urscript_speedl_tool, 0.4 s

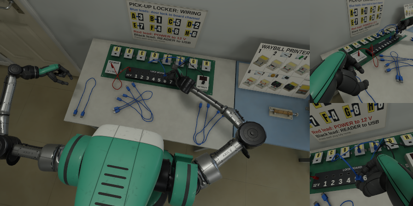R 62 912 467, -69 70 17, 49 28 82, 0, tips 15 37 123, 16 59 125, 7 45 62, -10 43 56, -22 42 51. L -455 846 411, 53 80 -29, -53 6 -84, 9, tips 15 -29 124, 15 -64 126, 7 -43 74, -10 -40 66, -21 -39 59. Base. Camera 1061, 0 95 32, 100 0 0

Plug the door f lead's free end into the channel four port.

speedl(in_tool([0.084, 0.079, 0.133, 0.01, 0.21, -0.85]), a=5) # right
rq_move(255) # right
set_thumb([0.000, 0.000, 0.000]) # right
set_index([0.000, 0.000, 0.000]) # right
set_middle([0.000, 0.000, 0.000]) # right
set_ring([0.000, 0.000, 0.000]) # right
set_little([0.000, 0.000, 0.000]) # right
speedl(in_tool([0.000, 0.000, 0.000, 0.00, 0.00, 0.00]), a=5) # left
rq_move(230) # left
set_thumb([0.000, 0.000, 0.000]) # left
set_index([0.000, 0.000, 0.000]) # left
set_middle([0.000, 0.000, 0.000]) # left
set_ring([0.000, 0.000, 0.000]) # left
set_little([0.000, 0.000, 0.000]) # left
set_base([0.000, 0.000, 0.000])
